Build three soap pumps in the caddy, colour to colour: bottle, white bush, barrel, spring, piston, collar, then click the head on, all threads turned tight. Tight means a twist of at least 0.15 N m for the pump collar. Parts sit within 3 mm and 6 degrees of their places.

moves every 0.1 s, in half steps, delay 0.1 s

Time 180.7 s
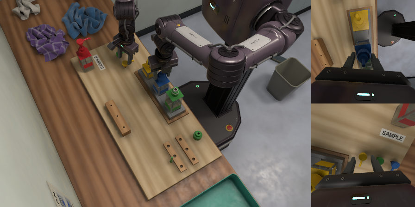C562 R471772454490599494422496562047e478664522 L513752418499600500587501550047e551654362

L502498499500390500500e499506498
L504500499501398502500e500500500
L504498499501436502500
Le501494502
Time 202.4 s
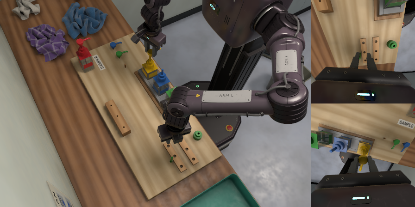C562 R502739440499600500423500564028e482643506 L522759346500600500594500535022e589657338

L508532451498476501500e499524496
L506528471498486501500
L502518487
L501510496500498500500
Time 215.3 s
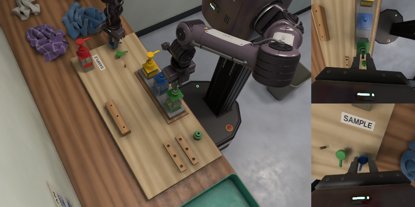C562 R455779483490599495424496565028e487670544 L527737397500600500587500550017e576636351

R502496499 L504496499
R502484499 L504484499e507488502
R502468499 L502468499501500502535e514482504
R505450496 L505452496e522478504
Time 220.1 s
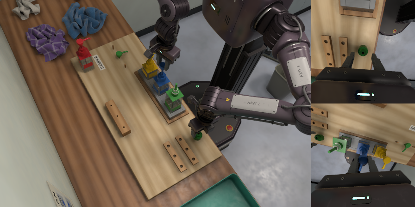C562 R514734419499600501423499564028e488639483 L553773364501600500586499551052e610668334

R501512502 L501522502
R501512502e499504496 L503518501e494516500
R501512504 L503520503e497518499
R502516506 L501522502e496518499
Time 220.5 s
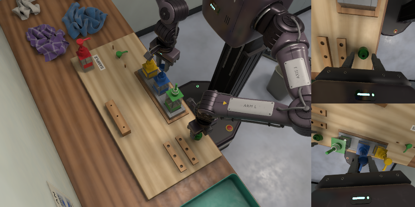C562 R514736419499600500423499563028e488640482 L553779364501600500586499551052e608672334

R499524504 L499518503
R499526503 L499510503
R500530506
R500536508
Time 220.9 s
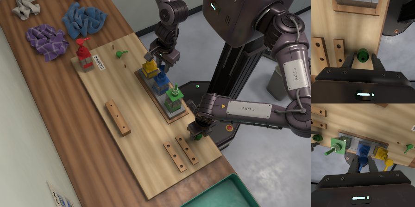C562 R514738418499600500423499564028e487640482 L553782364500600500586500551052e607673334

hold
R500526506501500497500
R500514506505500494500
R500500506506500492500
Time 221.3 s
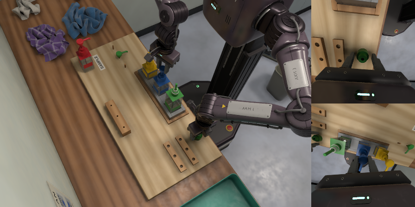C562 R514739418499600500423499564028e487641482 L553782364500600500586500551052e607673334

R502498508504500492500
hold
hold
hold
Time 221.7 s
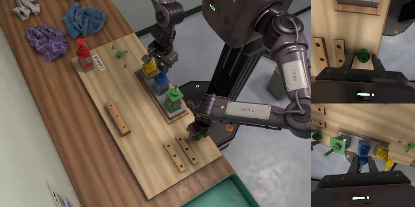C562 R513739419503600502423501564028e487642482 L553782364500600500586499551052e608673334

R501500504
hold
hold
L501500502
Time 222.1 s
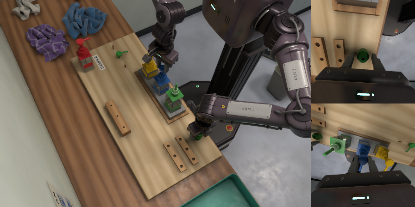C562 R514739419503600502423501564028e487642482 L553782364500600500586500551052e608673334

L501500502
L501500502
hold
hold
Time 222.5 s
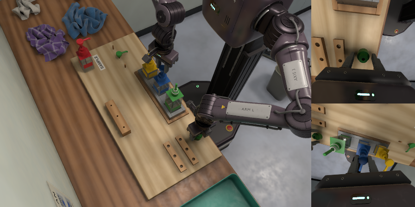C562 R514739419503600502423501564028e487642482 L553783364500600500586500551052e607673334

R501500504500500500512 L501498502500500500478
hold
hold
hold
hold
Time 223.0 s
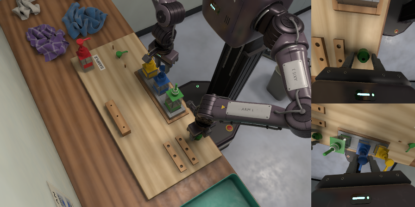C562 R514739419503600502423501564040e487642482 L553783364500600500586499551052e607673334

hold
hold
hold
R501492502 L501492504
R501478502 L501478504
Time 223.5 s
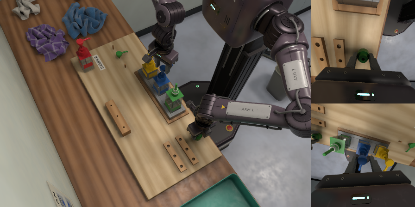C562 R514739419503600502423501564040e487642482 L553783364500600500586499551036e608673334

R498460507500500500506 L496458508498492501500
R493446513e510468518 L487438519500482500500
R484448522501500502500 L478424530500472500500
R470462532499500503500 L474416538499466498500
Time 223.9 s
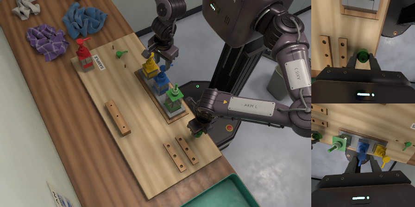C562 R513731420503600502423501564040e488637485 L551774365500600500583500556036e609671334

R458486545497500503500 L473412540499464498500e465468503
R448512554497500503500 L471410541500462500500e462448506
R442532562497500505500 L470410539500462500500e461426510
R438542568497500505500 L472410538500462500500e460414519
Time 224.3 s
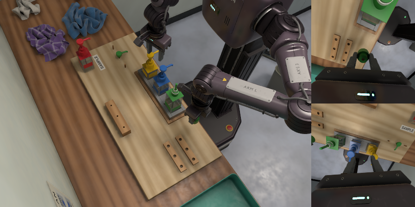C562 R504728428501600501423500564046e486636497 L545755373500600500565500576036e603663334

R434546571497500505500 L474412538500462500500e466414525
R432544570496500508500 L473410540502462499500e472418530
R435548567 L474412538502462499500e475424535
R445552559497500505500 L475416535500464500500e482428537
